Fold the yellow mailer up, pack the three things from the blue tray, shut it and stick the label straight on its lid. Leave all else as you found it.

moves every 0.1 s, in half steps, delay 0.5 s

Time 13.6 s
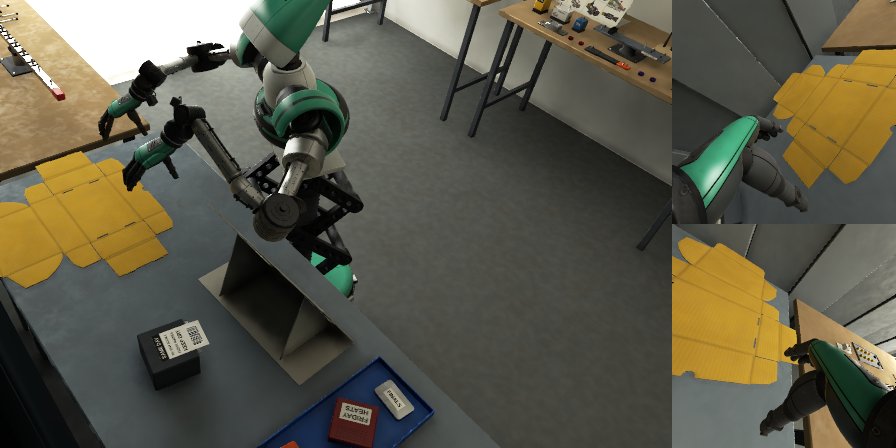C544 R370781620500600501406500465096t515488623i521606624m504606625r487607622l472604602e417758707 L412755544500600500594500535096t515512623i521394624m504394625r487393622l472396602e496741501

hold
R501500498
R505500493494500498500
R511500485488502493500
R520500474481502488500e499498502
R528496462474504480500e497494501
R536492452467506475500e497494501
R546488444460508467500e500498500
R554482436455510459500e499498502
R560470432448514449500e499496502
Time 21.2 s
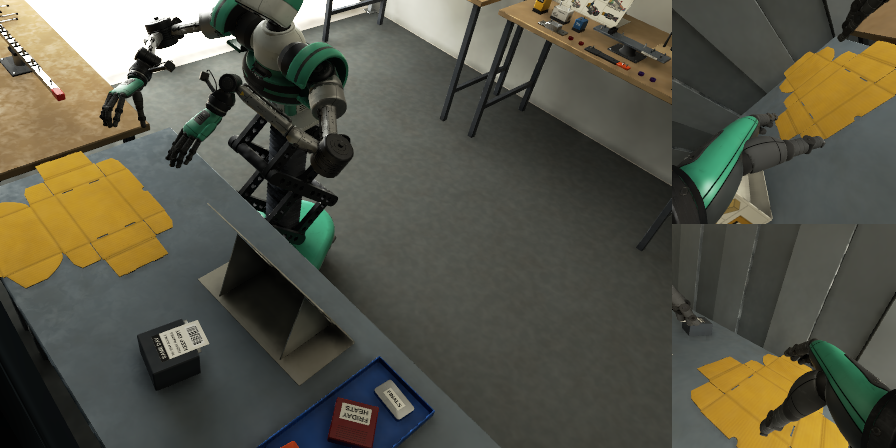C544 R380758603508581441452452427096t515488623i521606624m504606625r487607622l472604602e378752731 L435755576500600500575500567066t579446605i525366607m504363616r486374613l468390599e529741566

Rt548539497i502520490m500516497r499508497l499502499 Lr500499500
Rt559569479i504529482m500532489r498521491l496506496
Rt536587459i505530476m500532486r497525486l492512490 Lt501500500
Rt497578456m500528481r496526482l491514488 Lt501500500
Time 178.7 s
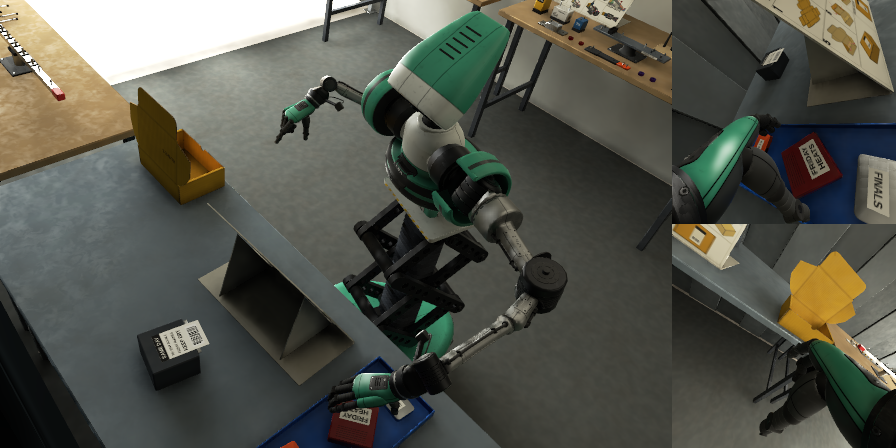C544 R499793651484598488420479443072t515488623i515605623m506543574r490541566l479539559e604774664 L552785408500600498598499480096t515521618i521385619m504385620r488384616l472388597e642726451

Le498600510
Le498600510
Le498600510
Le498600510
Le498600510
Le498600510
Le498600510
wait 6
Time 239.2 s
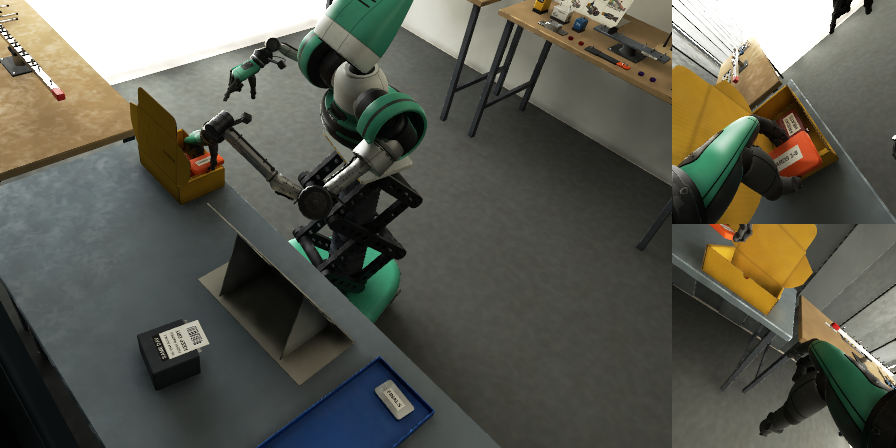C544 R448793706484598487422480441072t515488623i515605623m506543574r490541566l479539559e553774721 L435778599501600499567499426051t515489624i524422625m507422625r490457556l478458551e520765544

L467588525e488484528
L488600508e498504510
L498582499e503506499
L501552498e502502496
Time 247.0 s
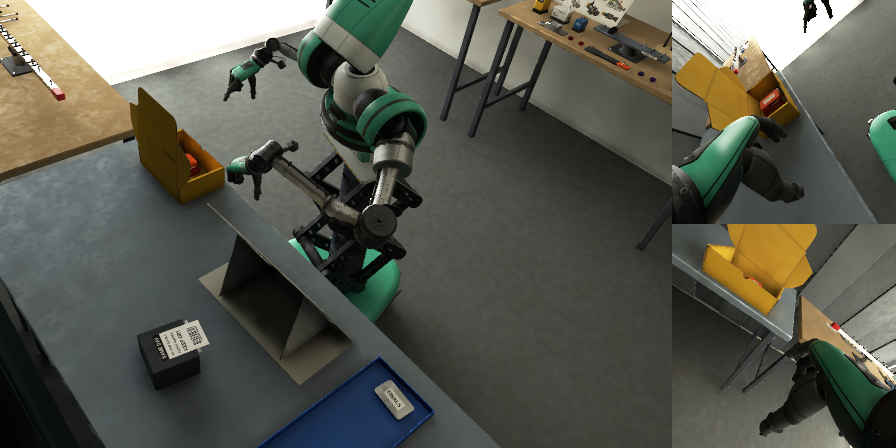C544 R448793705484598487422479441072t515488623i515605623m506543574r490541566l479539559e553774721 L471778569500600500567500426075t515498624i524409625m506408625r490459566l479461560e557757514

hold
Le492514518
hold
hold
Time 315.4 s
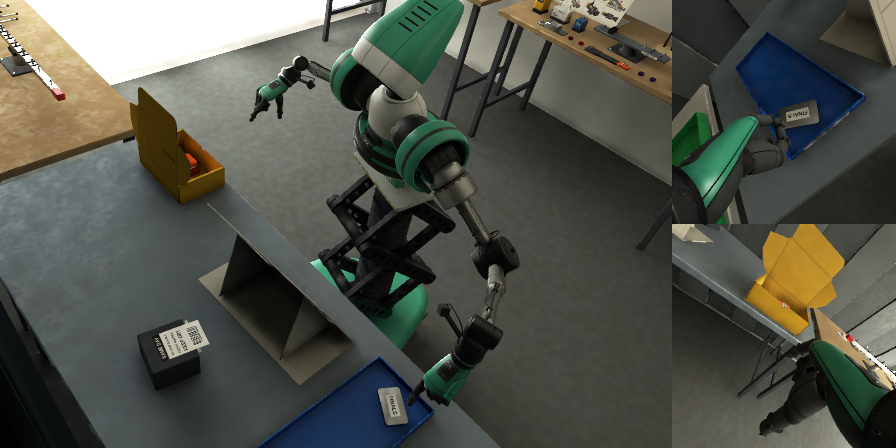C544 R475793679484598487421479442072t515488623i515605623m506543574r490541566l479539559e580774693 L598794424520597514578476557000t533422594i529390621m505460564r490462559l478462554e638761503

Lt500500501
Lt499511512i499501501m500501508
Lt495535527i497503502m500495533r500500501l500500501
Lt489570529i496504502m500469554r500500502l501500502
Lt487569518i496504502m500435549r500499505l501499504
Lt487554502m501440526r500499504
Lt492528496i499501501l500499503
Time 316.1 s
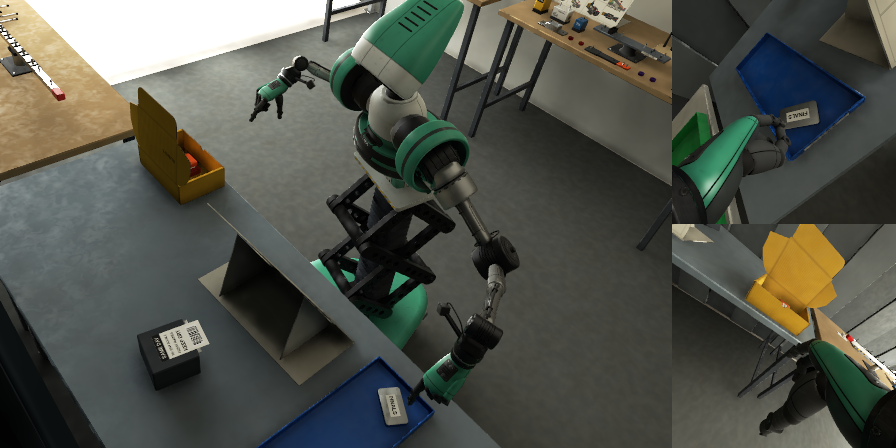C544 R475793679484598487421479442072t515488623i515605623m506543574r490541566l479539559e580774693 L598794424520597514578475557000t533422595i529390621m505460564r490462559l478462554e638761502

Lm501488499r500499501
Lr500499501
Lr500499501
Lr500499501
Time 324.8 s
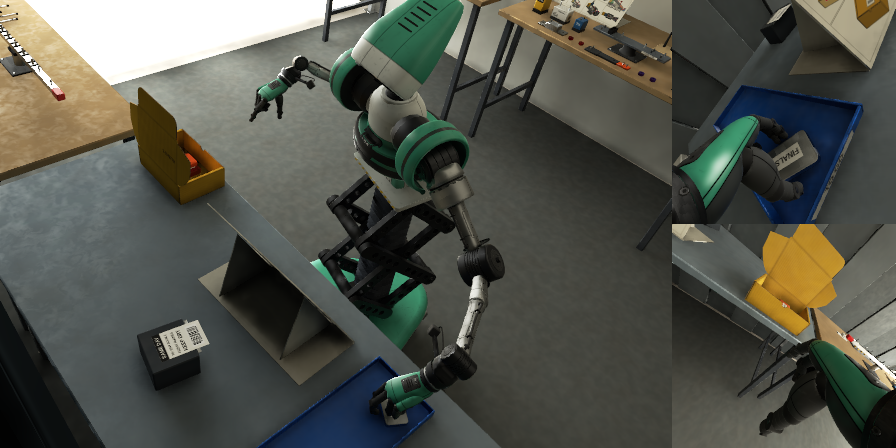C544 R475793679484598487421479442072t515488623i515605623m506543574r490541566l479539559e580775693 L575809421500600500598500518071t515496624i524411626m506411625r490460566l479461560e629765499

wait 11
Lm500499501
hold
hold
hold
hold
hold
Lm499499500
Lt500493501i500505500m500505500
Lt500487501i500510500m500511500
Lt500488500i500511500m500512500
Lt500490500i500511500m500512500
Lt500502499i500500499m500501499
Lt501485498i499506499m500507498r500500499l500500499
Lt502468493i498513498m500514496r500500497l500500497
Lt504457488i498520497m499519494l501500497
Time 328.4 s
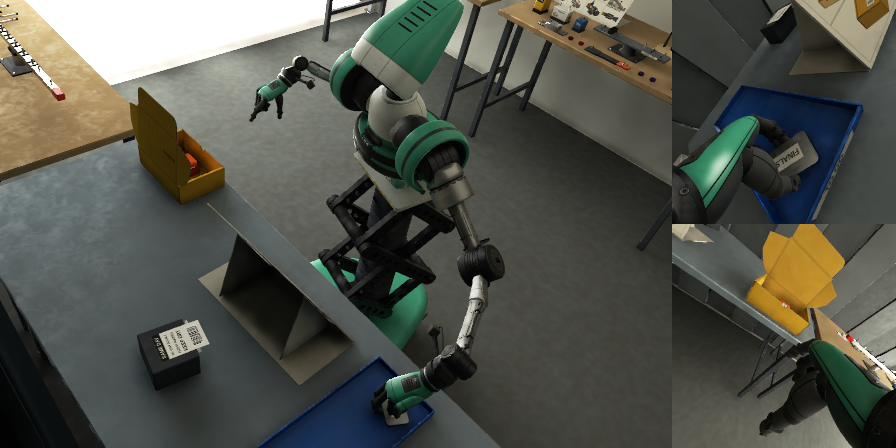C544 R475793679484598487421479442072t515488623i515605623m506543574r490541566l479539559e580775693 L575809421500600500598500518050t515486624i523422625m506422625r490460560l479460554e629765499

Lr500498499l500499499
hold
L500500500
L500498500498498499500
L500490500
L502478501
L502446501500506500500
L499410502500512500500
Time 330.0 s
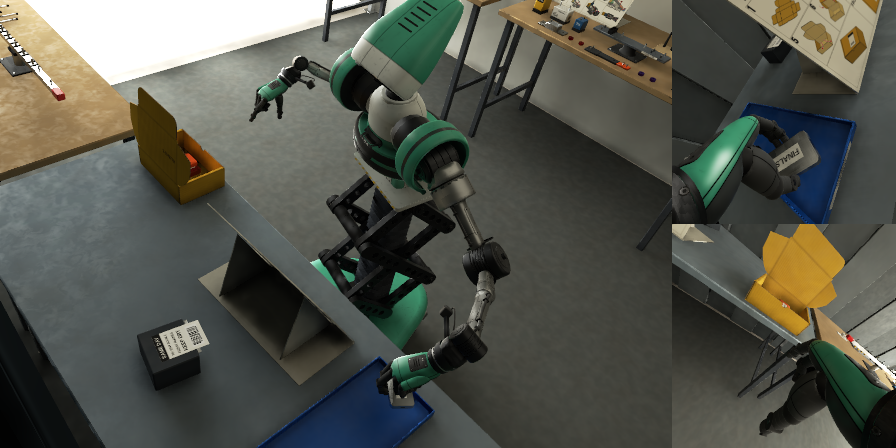C544 R475793679484598487421479442072t515488623i515605623m506543574r490541566l479539559e580775693 L576787425500600499600500502050t515486624i523422625m506422625r490458556l478458551e631759496

L490486574503538499500
L469488587503534499500
L447494592502526501500
L433498593502516501500
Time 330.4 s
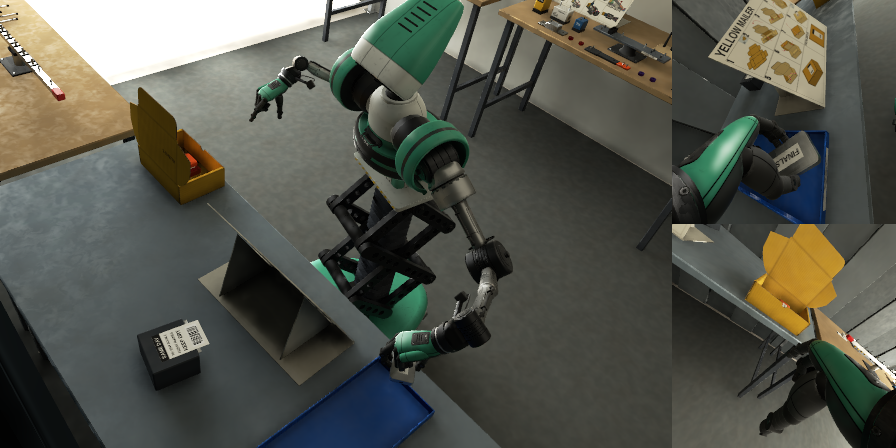C544 R475793679484598487421480442072t515488623i515605623m506543574r490541566l479539559e580775693 L578782435500600499597500477050t515486624i523422625m506422625r490458556l478458551e633760497

L426500590502510501500
L424502589502508501500
L422502588502508501500
L422502588502508501500
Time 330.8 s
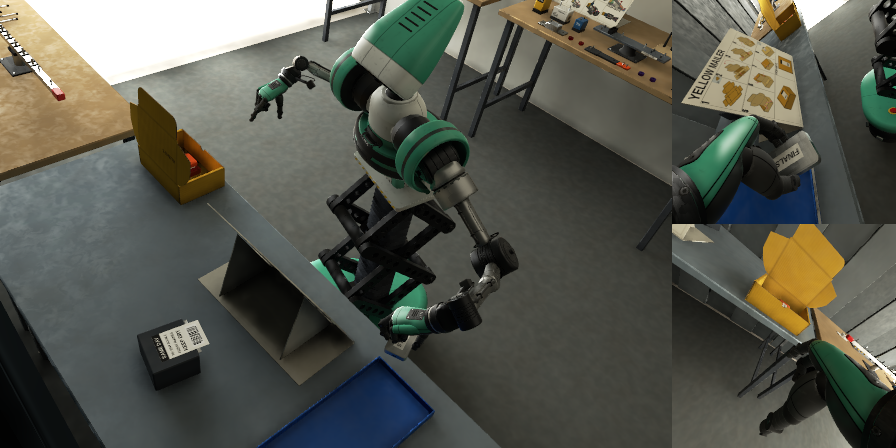C544 R475793679484598487421479442072t515488623i515605623m506543574r490541566l479539559e580775693 L576779450500600499588499453050t515486624i523422625m506422625r490458556l478458551e636760499

L422500588502508501500
L422502588504508502500
L422502588504506502500
L422502588502506501500
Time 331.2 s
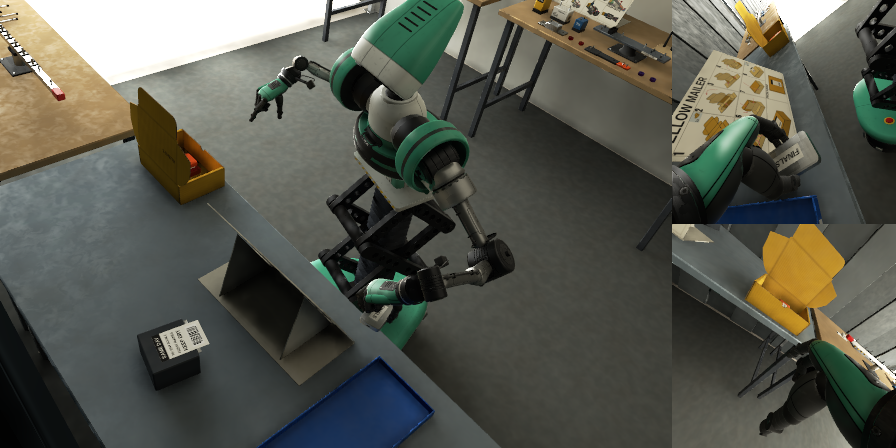C544 R475793679484598487421480442072t515488623i515605623m506543574r490541566l479539559e580775693 L560779470501600499583499444050t515486624i523422625m506422625r490458556l478458551e635763501

L422500588501506503500
L423500587501508503500
L426502585501506503500
L428502580501506503500t502457486r500499500e433486469
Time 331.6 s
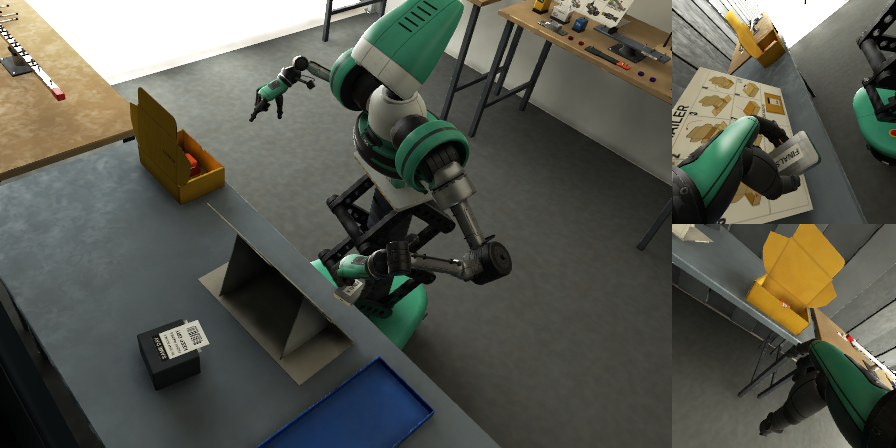C544 R475793679484598487421480442072t515488623i515605623m506543574r490541566l479539559e580775693 L544779488501600499579499439050t515486624i523422625m506422625r490458556l478458551e631761497

L426502579503506503500e412534488
L422500584503506503500e394560502
L420502588502506501500
L420500589501508503500
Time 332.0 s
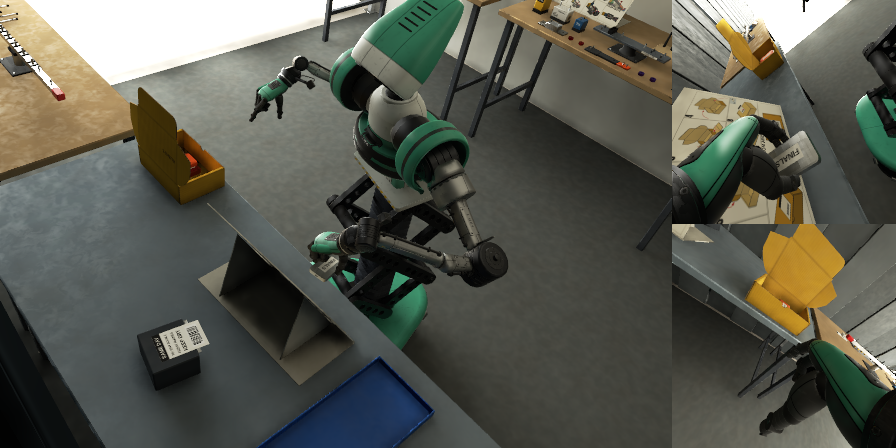C544 R475793679484598487421480442072t515488623i515605623m506543574r490541566l479539559e580775693 L530779503501600499576498435050t515486624i523422625m506422625r490458556l478458551e625754490

L420500589501508503500
L422500588501508503500
L444498563
L474498530
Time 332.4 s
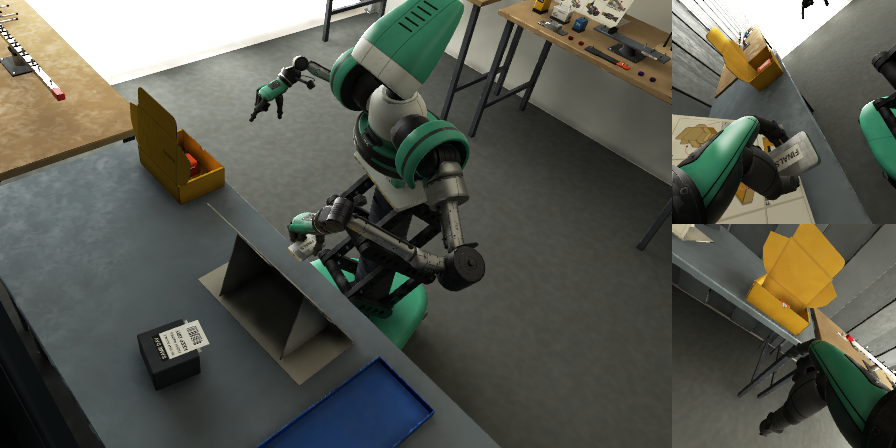C544 R475793679484598487421480442072t515488623i515605623m506543574r490541566l479539559e580775693 L515779520501600499573499431049t513486624i523422625m506421625r490457556l478458551e608757486

hold
hold
Lt505457486
hold
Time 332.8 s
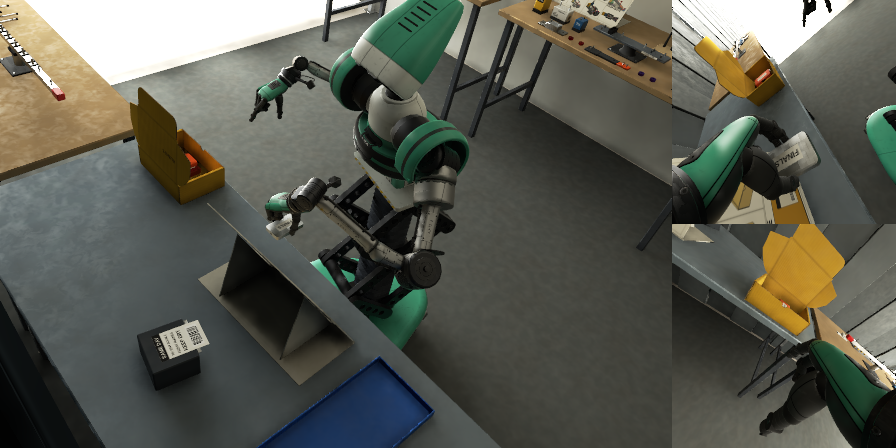C544 R475793679484598487421480442072t515488623i515605623m506543574r490541566l479539559e580775693 L499779538501600499569499427049t513486624i523422625m506421625r490457556l478458551e584766491

hold
hold
B501497500
B504487500
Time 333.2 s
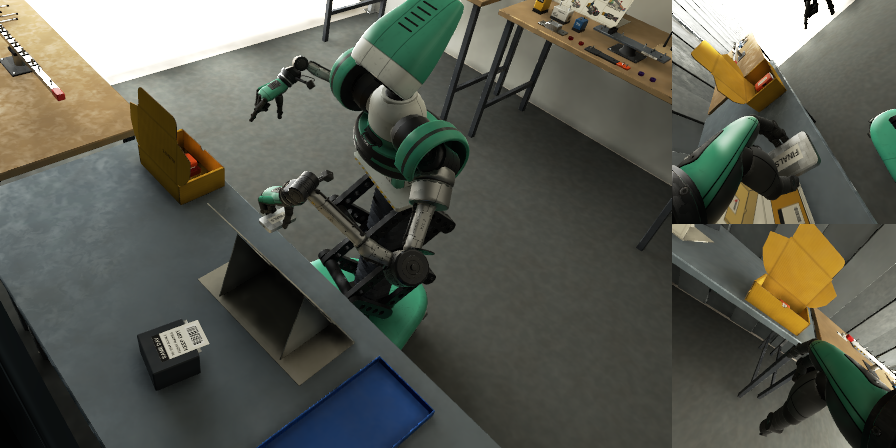C544 R475793679484598487421479442072t515488623i515605623m506543574r490541566l479539559e580775693 L496779542500600500568500427049t513486624i523422625m506421625r490457556l478458551e580767493

B508472500
B511458500
B513448500
B515445500
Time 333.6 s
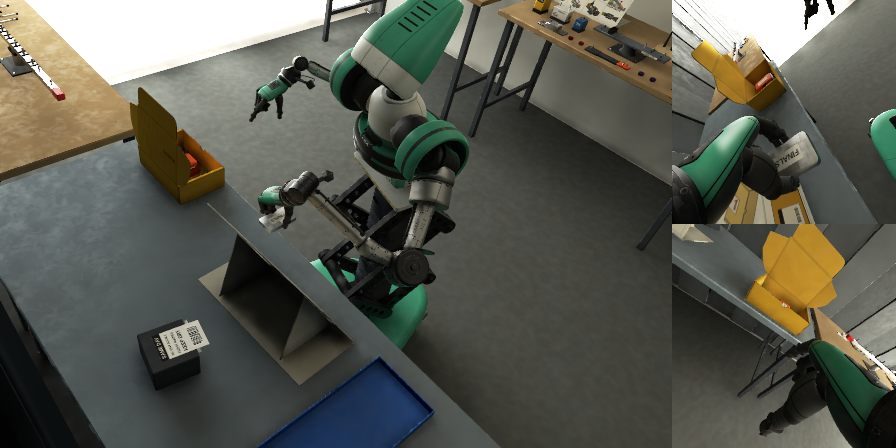C544 R475793679484598487421479442072t515488623i515605623m506543574r490541566l479539559e580775693 L496779542500600500568500427049t514486624i523422625m506421625r490457556l478458551e580767493

L499498502 B514447500
B512455500
B509468500
Lt506457486 B505484500
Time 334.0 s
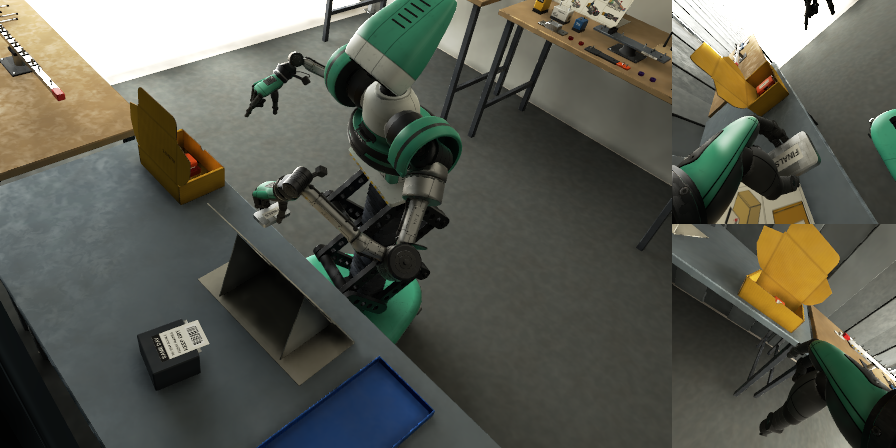C544 R468793686483598488422479442072t515488623i515605623m506543574r490541566l479539559e573775701 L489779549500600500568500427049t514486624i523422625m506421625r490457556l478458551e573767500

hold
hold
hold
hold
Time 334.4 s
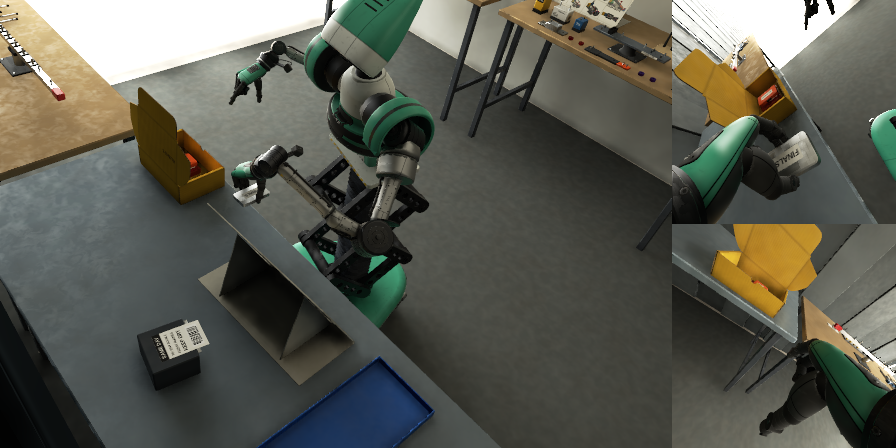C544 R453794703484598487421480442072t515488623i515605623m506543574r490541566l479539559e558775717 L474779567500600499568499427049t514486624i523422625m506421625r490457556l478458551e558767517

hold
hold
hold
hold
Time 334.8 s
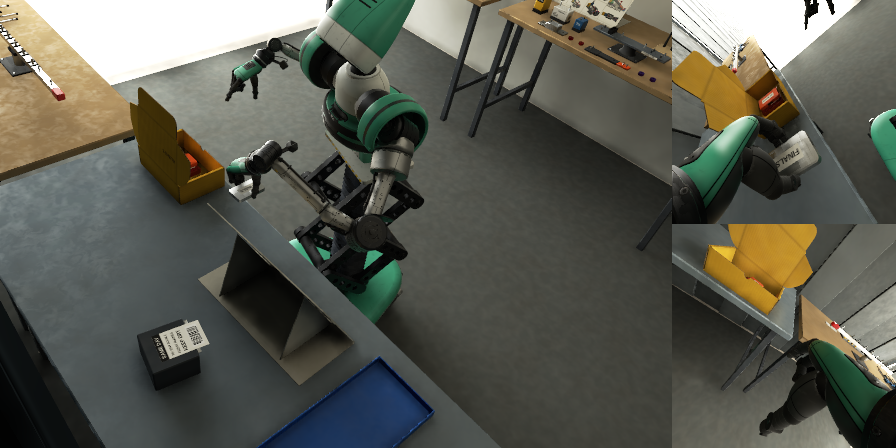C544 R451793706484598487422479442072t515488623i515605623m506543574r490541566l479539559e555775720 L471779569500600500568500427050t515486624i523422625m506422625r490457556l478458551e555767520

hold
hold
hold
hold
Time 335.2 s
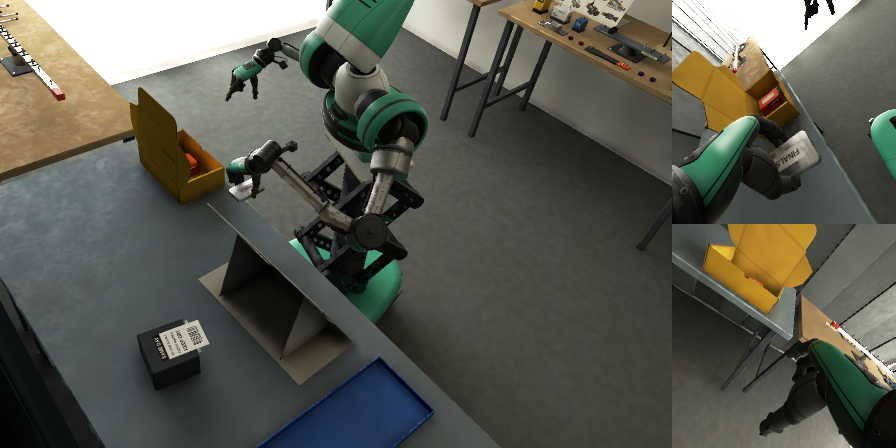C544 R450794706484598487421480442072t515488623i515605623m506543574r490541566l479539559e555775721 L471779570500600500568500427050t516486624i523422625m506422625r490457556l478458551e555767520

hold
hold
Lt503457486
hold
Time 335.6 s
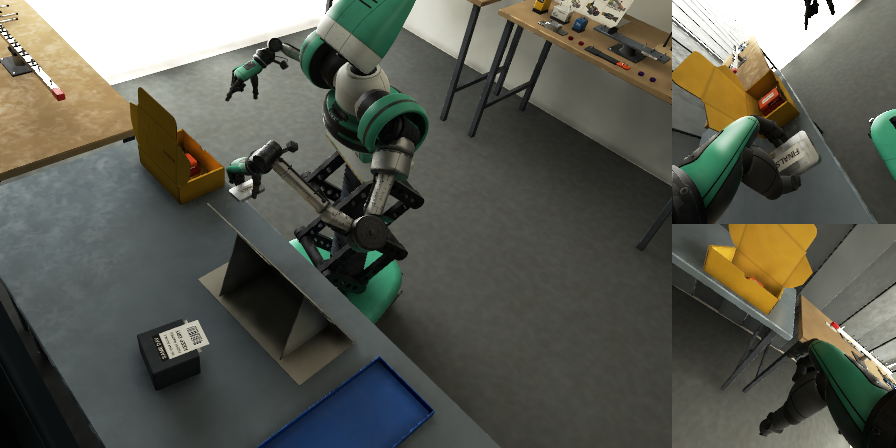C544 R450793706484598487421479442072t515488623i515605623m506543574r490541566l479539559e555775720 L471779569500600500568500427050t516486624i523422625m506422625r490457556l478458551e555767520

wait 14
L467498527t502457486
L433498554
L412498571
L412498571
L412496571
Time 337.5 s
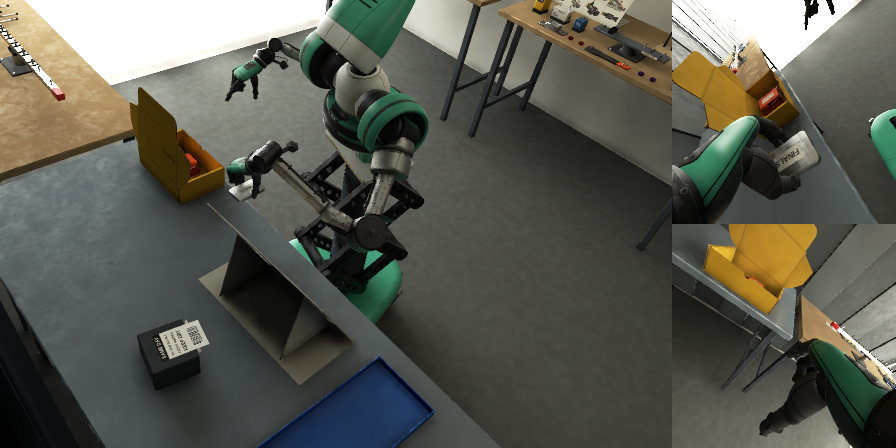C544 R450793706484598487421479442072t515488623i515605623m506543574r490541566l479539559e555775720 L471779569500600500568500427050t515486624i523422625m506422625r490457556l478458551e555767520

L413496569501502503500
L415496570
L414498572
L416498573
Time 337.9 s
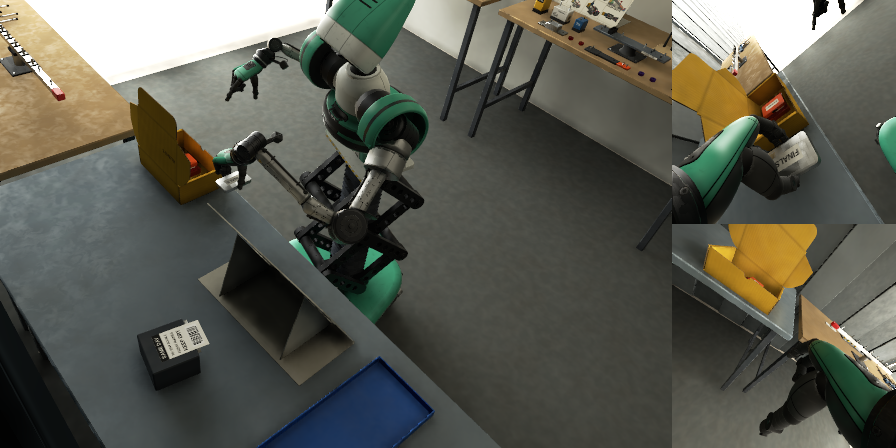C544 R450793706484598487421480442072t515488623i515605623m506543574r490541566l479539559e555775720 L458779580501600500568499427049t514486624i523422625m506422625r490457556l478458551e543767525

L417498575
L417498575
L419502576e443442567
L426518570501498503500e451434557
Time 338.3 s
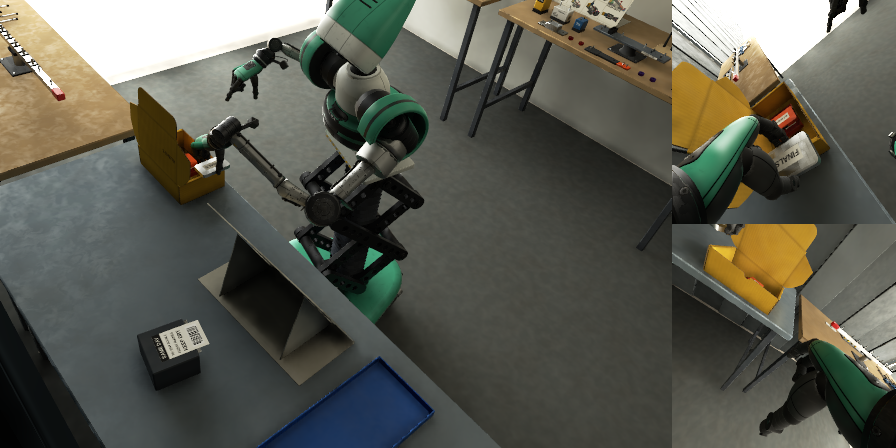C544 R450793706484598487421480442072t515488623i515605623m506543574r490541566l479539559e555775720 L441778594501600500567500426049t514486624i523422625m506422625r490457556l478458551e525765537

L436540557e462440553
L459570534e480470535
L479590513e496494514
L494578499t505457486e503506499
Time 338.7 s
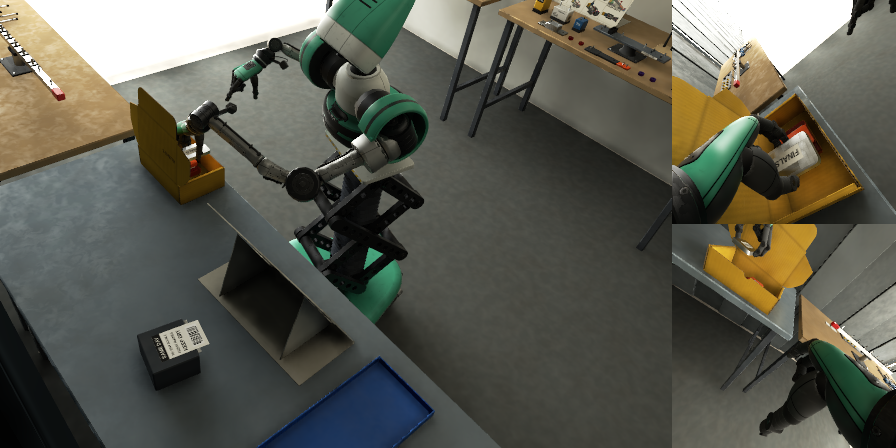C544 R450793706484598487421480442072t515488623i515605623m506543574r490541566l479539559e555775720 L424778610501600500567499426049t514486624i523422625m506422625r490457556l478458551e511758552

L499548497e502502496
L501522498e502500496
L500508500499498502500
hold
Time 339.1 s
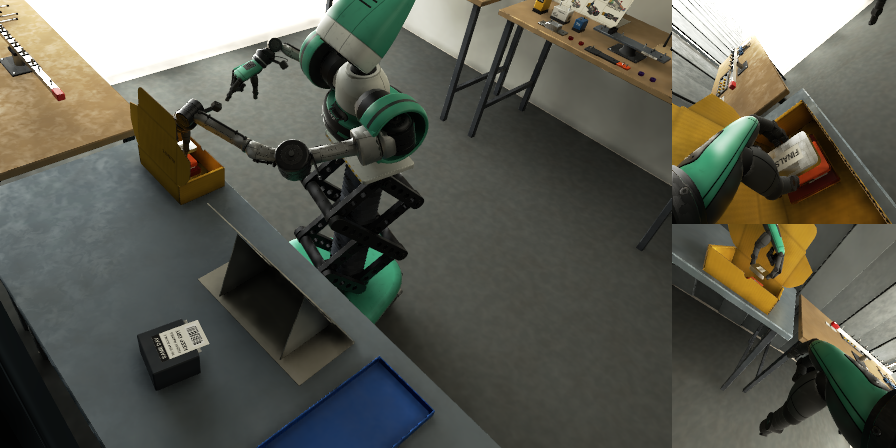C544 R450794706484598487421479442072t515488623i515605623m506543574r490541566l479539559e555774720 L414789620501600500567499426049t514486624i523422625m506422625r490457556l478458551e503746563

hold
hold
hold
hold
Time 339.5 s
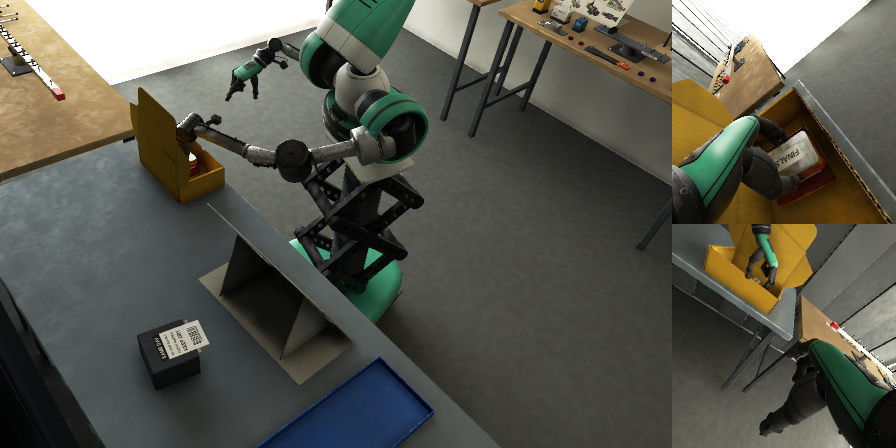C544 R450793706484598487421479442072t515488623i515605623m506543574r490541566l479539559e555775720 L413798620500600500567500426049t514486624i523422625m506422625r490457556l478458551e503747563

hold
hold
hold
hold
hold
hold
hold
hold
hold
hold
hold
hold
Lt506457486
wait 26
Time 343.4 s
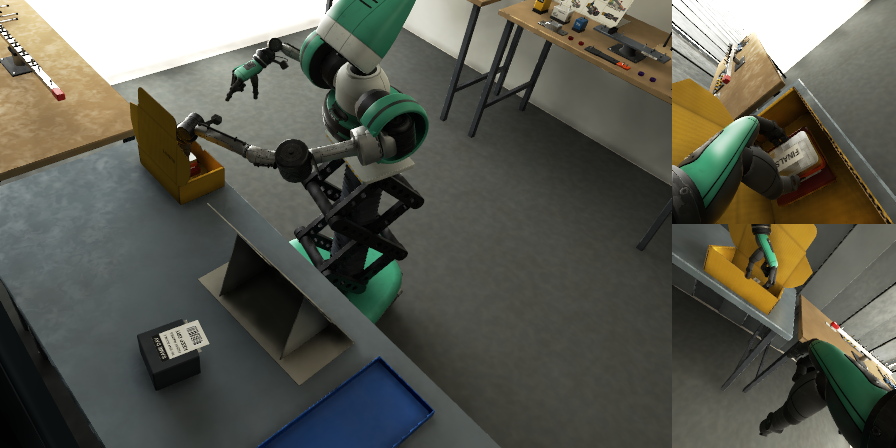C544 R450793706484598487421479442072t515488623i515605623m506543574r490541566l479539559e555775720 L413798620500600500567500426050t515487624i523422625m506422625r490457556l478458551e503746563

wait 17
Lt503475495i499513498m500513497
Lt500498500i500501500m500501500
Lt500501500i500499500m500499500
Lt500501500i500498500m500498500
Lt500501500i500498500m500498500
Lt500501500i500497500m500498500
Lt501507500i500493500m500493500r500501502l500501501
Li500492500m500492500r500500504l501502505
Lt501504500i500495500m500495500r500501504l500501504
Li500499500r500503504l501501506
L500482500t500499500r500503504
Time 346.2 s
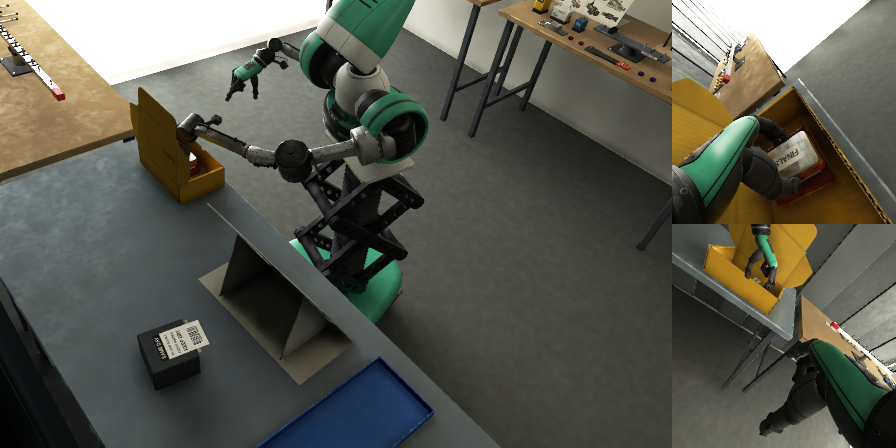C544 R450793706484598487421479442072t515488623i515605623m506543574r490541566l479539559e555775720 L413798620500600500568500426055t514490624i523419625m506419626r490457556l478458551e503747563

L500448500r500501505l501501504e494464484
L502420501l500500502e491440474
L510412502r500500502l500500501e494430469
L528428510r500500501e503444462
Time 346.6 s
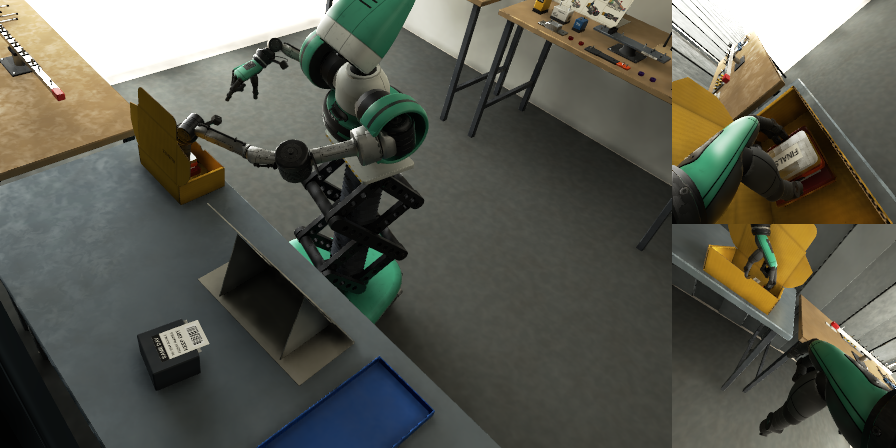C544 R450793706484598487421479442072t515488623i515605623m506543574r490541566l479539559e555775720 L413798620500600500568500426069t515495624i523412625m506412626r490458560l478460555e503747563

L556460516e514476447
L564488519e517498451
L539500510503502499500e512504472
Le503500493
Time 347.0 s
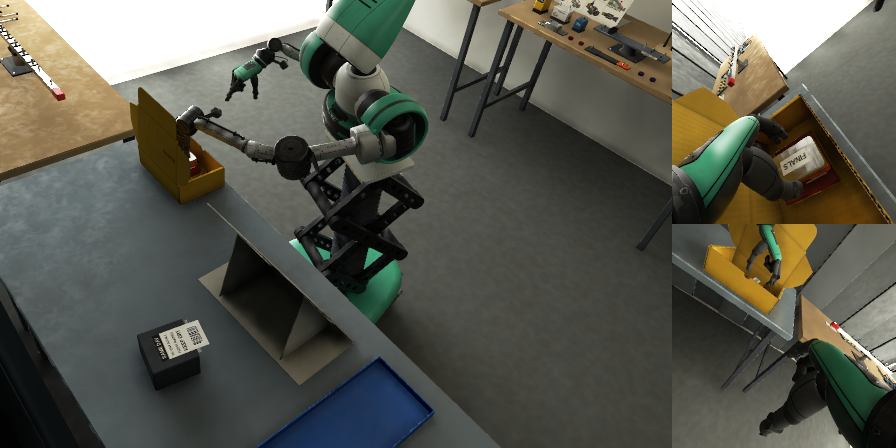C544 R450793706484598487421479442072t515488623i515605623m506543574r490541566l479539559e555775720 L413790620499600500568500426068t515495624i523412625m506412626r490460565l479461559e502740560

L500500500501500498500
hold
hold
hold
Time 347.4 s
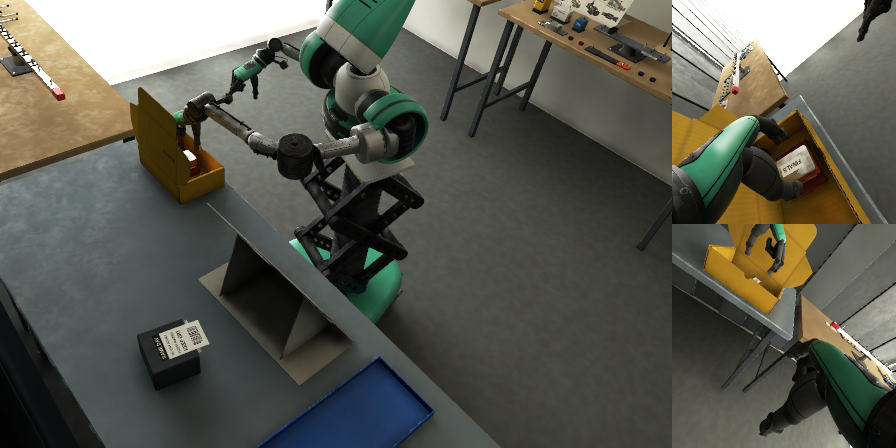C544 R450793706484598487421479442072t515488623i515605623m506543574r490541566l479539559e555775720 L423781623499600499568500426068t515495624i523412625m506412626r490460566l479461559e504734551

hold
hold
B500497501
B499492503
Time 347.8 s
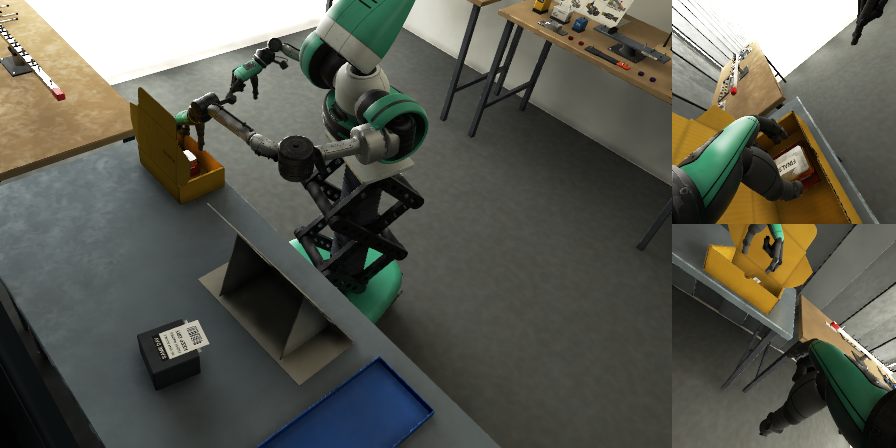C544 R450793706484598487421479442072t515488623i515605623m506543574r490541566l479539559e555775720 L424781623500600500568500426068t515495624i523412625m506412626r490460566l479461559e505734550

B497485507
B496479510
B495473512
B495467515
B494462518
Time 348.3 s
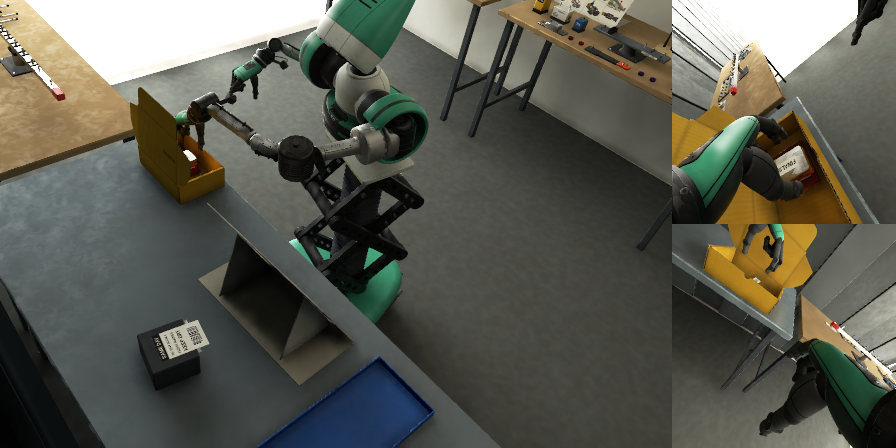C544 R450793706484598487422480442072t515488623i515605623m506543574r490541566l479539559e555775721 L424781623500600500568500426068t515495624i523412625m506412626r490460566l479461559e505734550

B493458520
B492454521
B492450523
B492448524
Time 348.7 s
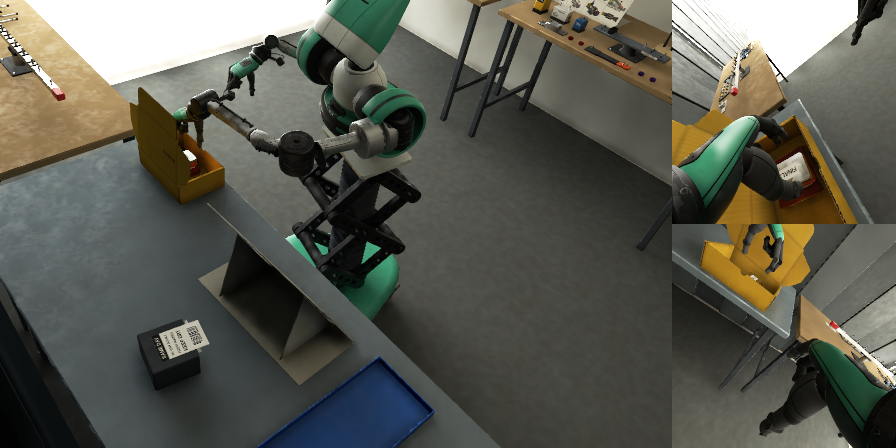C544 R445793712484598487423479439072t515488623i515605623m506543574r490541566l479539559e549775732 L422781628500600500570500428068t515495624i523412625m506412626r490460566l479461559e504734560

B491447524
B491446524
B492447524
B492449524
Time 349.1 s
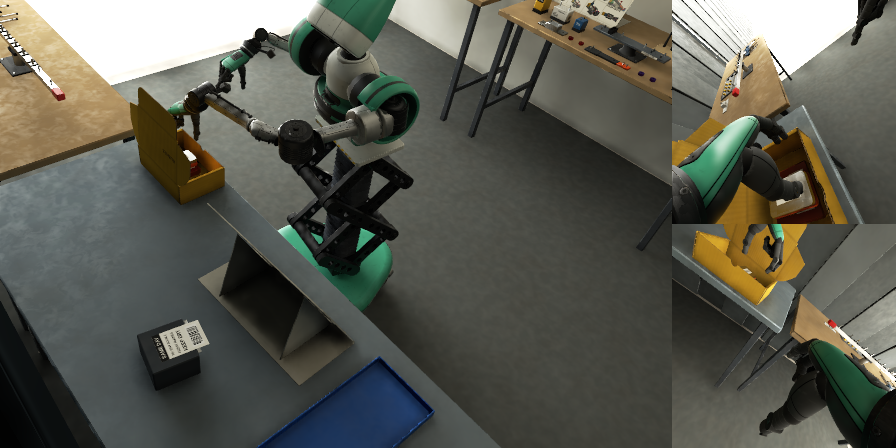C544 R437793721485598486426480435072t515488623i515605623m506543574r490541566l479539559e540775744 L417781636500600500573500432068t515495624i523412625m506412626r490460566l479461559e504734570

B492451523
B492453521
B493457519
B494463517
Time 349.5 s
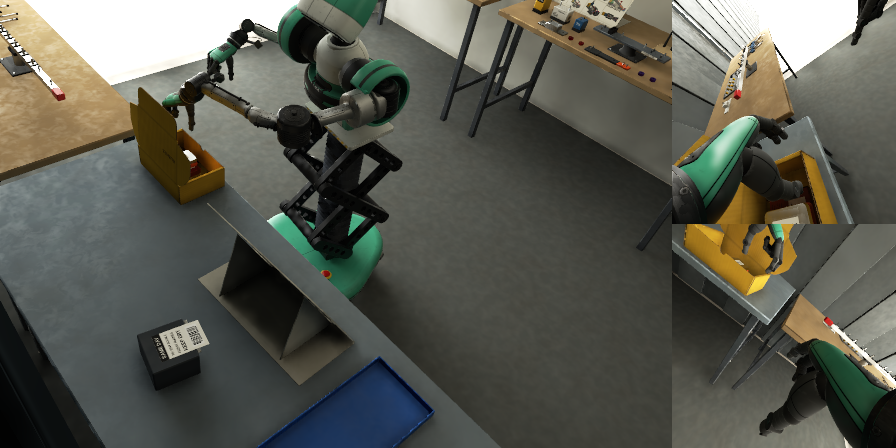C544 R424793733486598485431480431072t515488623i515605623m506543574r490541566l479539559e526775763 L410781647500600500578500437068t515495624i523412625m506412626r490460566l479461559e501734587

B495468515
B496474513
B496479510
B497486506
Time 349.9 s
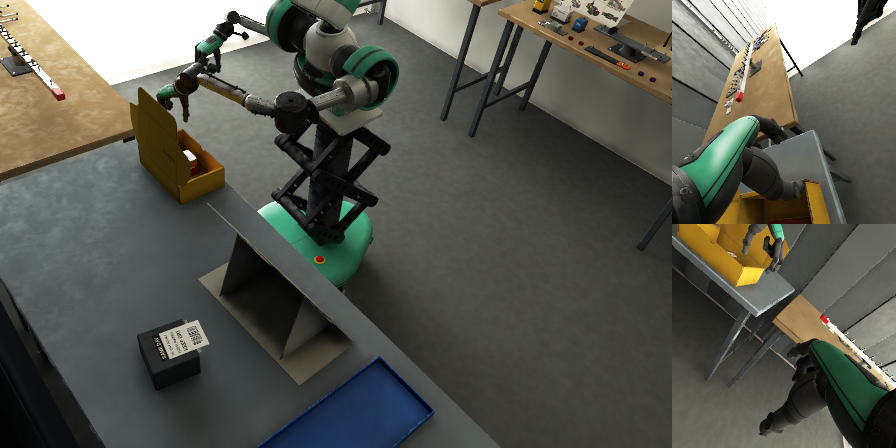C544 R410793745487598484436479426072t515488623i515605623m506543574r490541566l479539559e508775784 L402781659500600500582500443068t515495624i523412625m506412626r490460566l479461559e497734607

hold
hold
hold
hold
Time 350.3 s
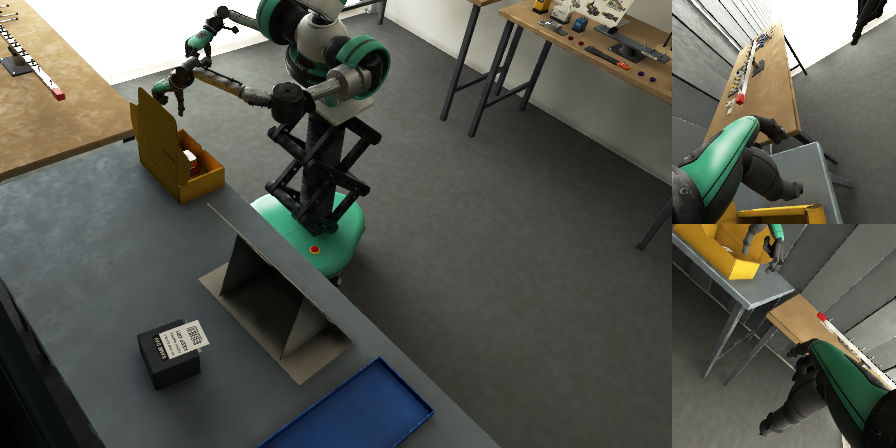C544 R402794751488598483439479423072t515488623i515605623m506543574r490541566l479539559e500775791 L398781664500600500584500446068t515495624i523412625m506412626r490460566l479461559e495734614

hold
hold
hold
hold
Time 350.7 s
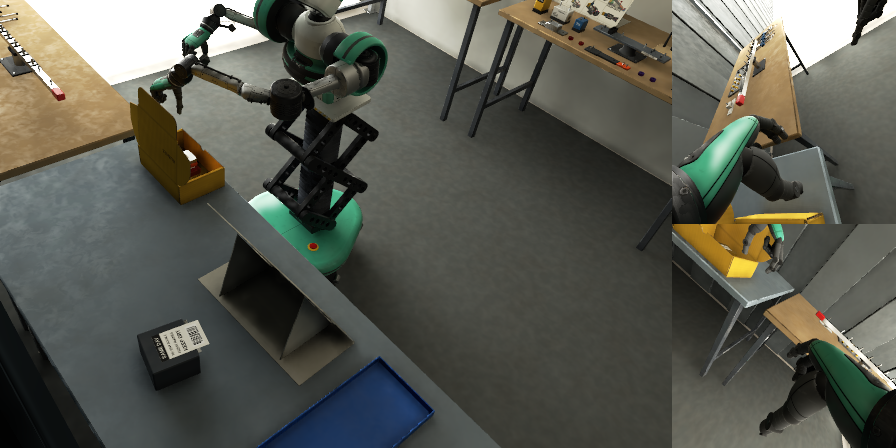C544 R400793752488598483440479423072t515488623i515605623m506543574r490541566l479539559e497775794 L397781665500600500585500447068t515495624i523412625m506412626r490460566l479461559e494734617

hold
hold
hold
hold
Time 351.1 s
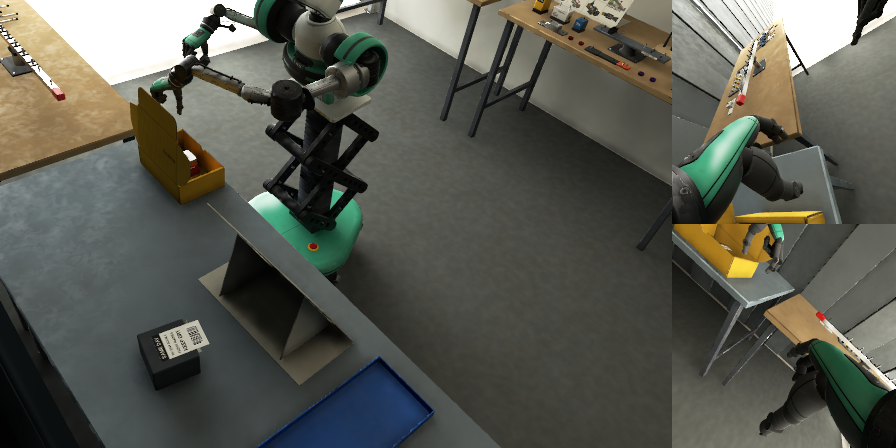C544 R400793752488598483440479423072t515488623i515605623m506543574r490541566l479539559e497775794 L397781665500600500585500447068t515495624i523412625m506412626r490460566l479461559e494734617

Lt500501500i500499500m500503499
Lt500505501i498493501m499517493
Lt500511500i495487500m499534478
Lt500514499i494486498m500536461
Lt500512498i494490497m501525462
Li496495498m501510477
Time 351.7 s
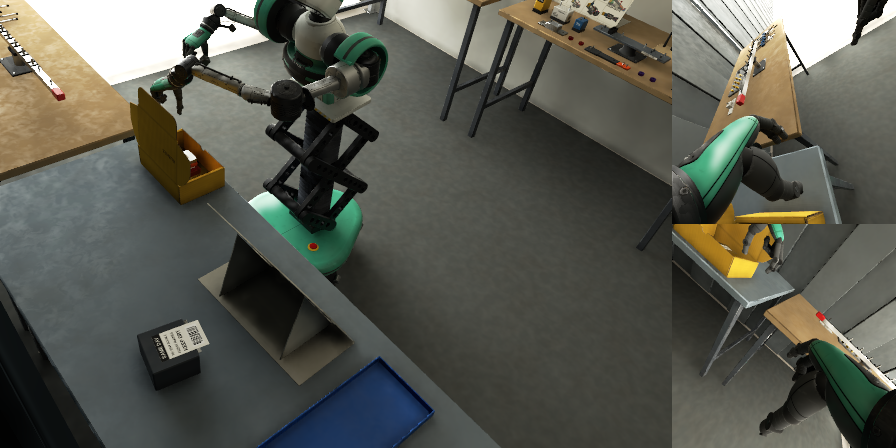C544 R400793752488598483440479423072t515488623i515605623m506543574r490541566l479539559e498775794 L397781665500600500585500447068t515495624i523412625m506412626r490460566l479461559e494734616

hold
Lm500501494
hold
hold
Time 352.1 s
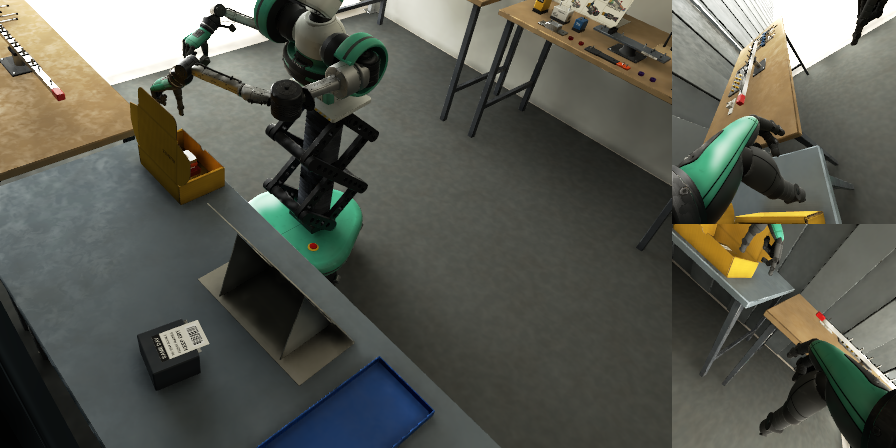C544 R400793752488598483440479423072t515488623i515605623m506543574r490541566l479539559e498775794 L397781665500600500585500447069t515508624i518398625m505451593r490460566l479461559e494734616

hold
hold
hold
hold
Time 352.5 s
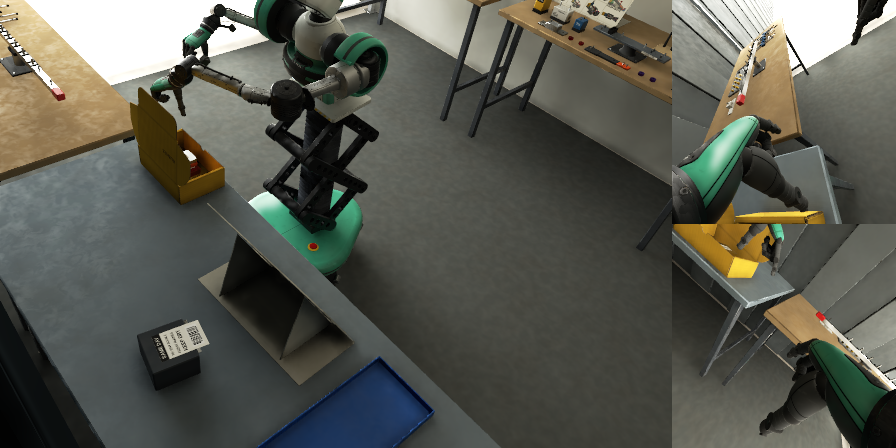C544 R400793752488598483440479423072t515488623i515605623m506543574r490541566l479539559e497775794 L397781665500600500585500447072t515512623i515394623m506456576r490460566l479461559e494734616

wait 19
R491494474492504494500t500511501i500487502 L516498474511488505500t500495501i500512502
R484488452483508488500t500517501i500482502 L532496446520476509500t500489501i500518502
R480486437480510485500t499516501i500483501 L542496429526470511500t500488501i500516501
R480486437480510485500t499514500i500487500 L543496431526470509500t500487500i500512500
R479486438479510484500t500513500i500487500 L542496433526470509500t500488500i500512500
R478486440479512484500t500512500i500487500 L539496434526470511500t500487500i500512500e582516453
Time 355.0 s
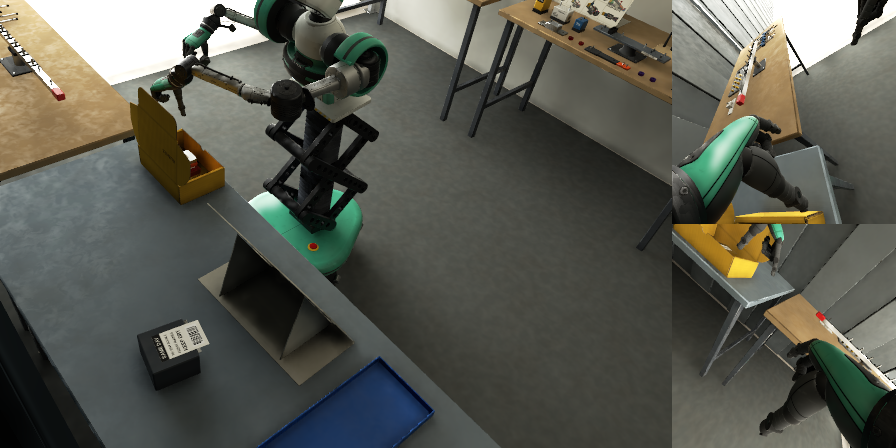C544 R400793752488598483440479423071t515488623i515605623m506543574r490541566l479539559e497775794 L397781665500600500585500447071t515512623i515395624m506457575r490460566l479461559e494734616

R478486440479512484500t500511500i500489500 L541496437526472511500t500488500i500512500
R479486438479510484500t500509500i500495500 L541496435526472509500t500489500i500505500
R481488437480510485500t500499500i501500500 L541498435526470509500t500490500i500505500
R480488437480512487500t501507499i501489498m500500499r500500499l500500499 L541498435526470511500t500502500i500502500
